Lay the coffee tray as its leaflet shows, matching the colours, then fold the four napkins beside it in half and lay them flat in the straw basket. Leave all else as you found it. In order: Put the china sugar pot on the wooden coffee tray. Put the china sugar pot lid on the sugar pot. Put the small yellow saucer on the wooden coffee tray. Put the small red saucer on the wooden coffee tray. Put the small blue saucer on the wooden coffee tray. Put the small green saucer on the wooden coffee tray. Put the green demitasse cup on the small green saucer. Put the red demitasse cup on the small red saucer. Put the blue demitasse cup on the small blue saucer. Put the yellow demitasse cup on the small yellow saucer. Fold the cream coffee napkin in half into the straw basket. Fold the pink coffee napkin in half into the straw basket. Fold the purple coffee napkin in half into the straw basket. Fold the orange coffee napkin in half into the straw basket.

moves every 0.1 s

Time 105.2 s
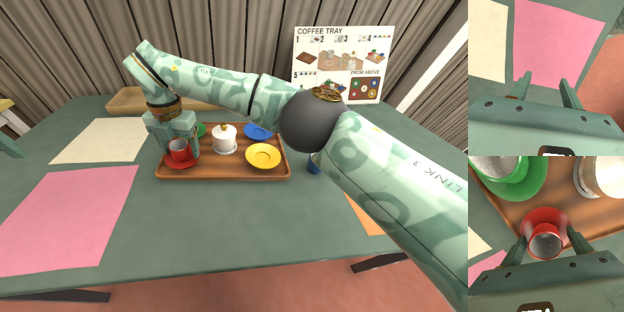C546 R467580328500600500598500480079e533534298 L402557292500600500510500400056e370528233 E494546

R502475499
R505465497
R510463494500501500500e508481501
R524475487500504500500
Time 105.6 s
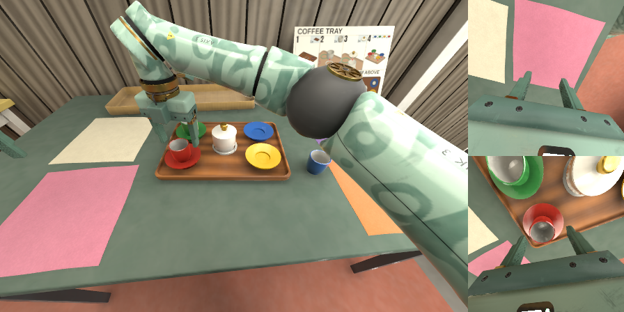C546 R469567326500600500598500480079e535526298 L402557292500600500510500400056e370528233 E494546

R537489480500507500500
R545497477499509500500
R546499477499509499500
R547500479499508499500e546511507 L500499499
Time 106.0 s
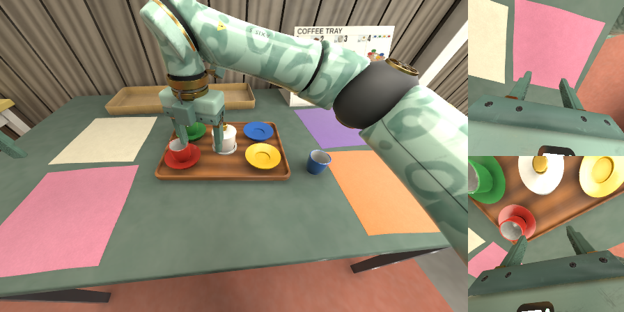C546 R485564319499600501595501470079e556528304 L402557292500600500510500400056e370528233 E494546

R548501482499508499500e546511503
R549501488499509499500
R549501492499509499509
R550502498499508499500
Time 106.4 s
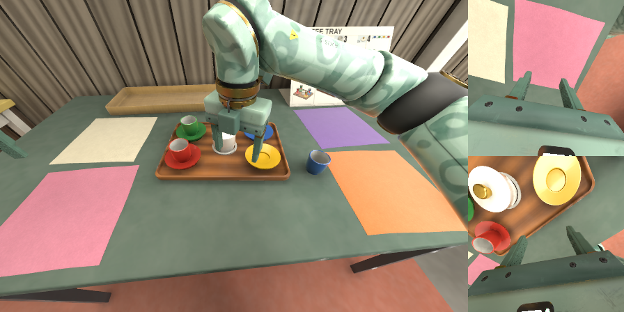C546 R505564313499600501591501458079e577532304 L402557292500600500510500400056e370529233 E494546

R551502503499508500500
R550502507499508500500e544506487
R549503509499507499500e541505485
R549503510499507499500e538503483
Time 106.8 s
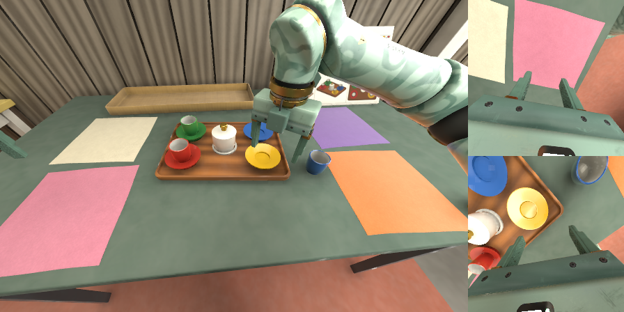C546 R530565315499600501584501446088e597534298 L402557292500600500510500400056e370529233 E494546

R549503510499508499500
R545504508500507499500
R541505507500506499500
R536507506
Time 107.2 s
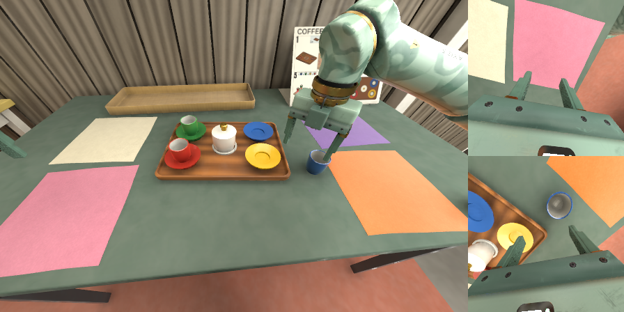C546 R550567319500600500578500438088e613534289 L402557292500600500510500400056e370528233 E494546

R530507504
R523507502500501500500
R517506502
R510503501
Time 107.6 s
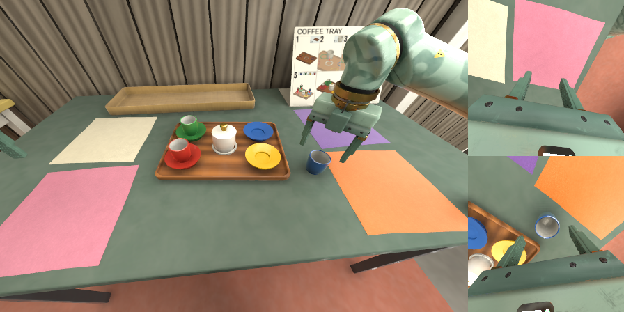C546 R561570321499600500577501437088e620536283 L402557292500600500510500400056e370529233 E494546

hold
hold
hold
R500506500
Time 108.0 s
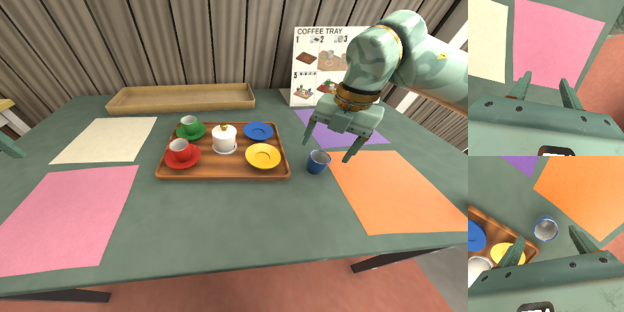C546 R562571321500600500577500436088e620536282 L402557292500600500510500400056e370528233 E494546

R500513500500500499492
R500518500
R500521499500499500497
R501520499
